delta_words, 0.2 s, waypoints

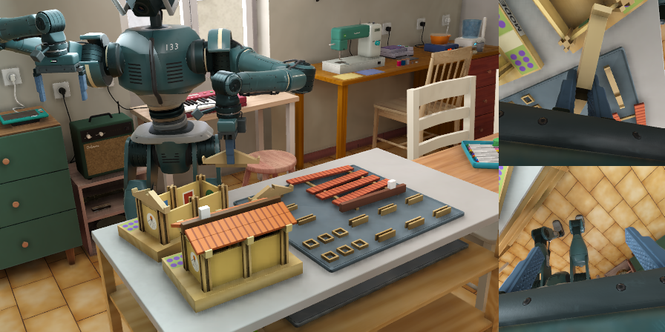R -548 362 1464, 0 100 0, -100 0 2, 110. L -69 520 1335, 1 100 0, 10 0 99, 15. Base. Camera 718, -1 38 93, 100 4 0

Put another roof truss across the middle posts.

R right 0 L left 30 up 9 near 14 cw 9 close 15
